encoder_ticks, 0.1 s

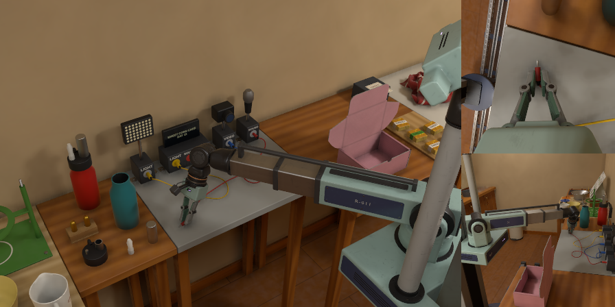R joints -35 87 107 125 23 -80 -76, 591 482 19, -12 39 -91, 95 30 1, 10. Torso joints 654. Base. Camera -533 1011 1248, 67 -42 -61, -53 -85 0
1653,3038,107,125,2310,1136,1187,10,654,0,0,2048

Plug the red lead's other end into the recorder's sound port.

1656,3049,109,126,2309,1125,1189,0,654,0,0,2048
